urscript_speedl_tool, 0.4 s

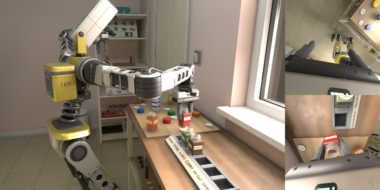R 192 344 937, 1 100 0, -92 1 -40, 44. L -266 92 1455, 0 100 0, 58 0 -82, 110. Base. Camera 452, 0 25 97, 100 0 0

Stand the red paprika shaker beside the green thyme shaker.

speedl(in_tool([0.112, 0.093, 0.021, -0.01, -0.01, 0.44]), a=5) # right
rq_move(177) # right
speedl(in_tool([0.000, 0.000, 0.000, 0.00, 0.00, 0.00]), a=5) # left
rq_move(0) # left
set_base([0.000, 0.000, 0.000])
